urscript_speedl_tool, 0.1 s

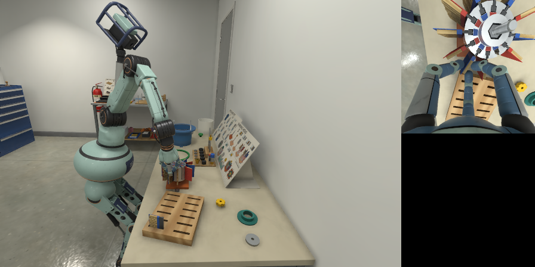R -125 499 852, 7 96 27, 92 5 -39, 14, tips 0 -17 147, 11 8 145, -11 8 145. Base. Camera 612, 2 33 95, 100 -5 0

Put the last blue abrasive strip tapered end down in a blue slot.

speedl(in_tool([0.017, -0.003, -0.096, -0.01, 0.00, 0.04]), a=5)
rq_move(205)
set_thumb([0.000, -0.020, 0.000])
set_index([0.022, 0.011, 0.002])
set_middle([-0.027, 0.016, 0.001])
set_base([0.000, 0.000, 0.00])
